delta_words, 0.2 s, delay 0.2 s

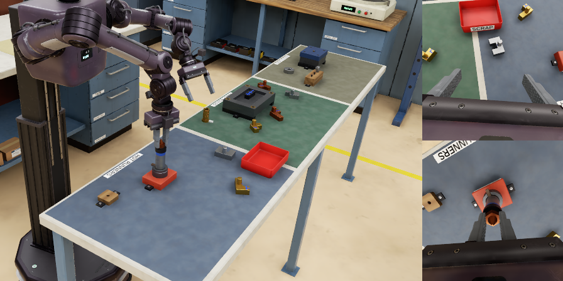R -103 809 1368, 0 100 0, 77 0 63, 22. L 25 764 1690, 45 79 -43, -69 0 -72, 110. Base. Camera 964, 4 50 87, 100 -8 0

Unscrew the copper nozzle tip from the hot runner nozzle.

R left 1 down 1 tipaway 0 open 11 L right 0 B500500500
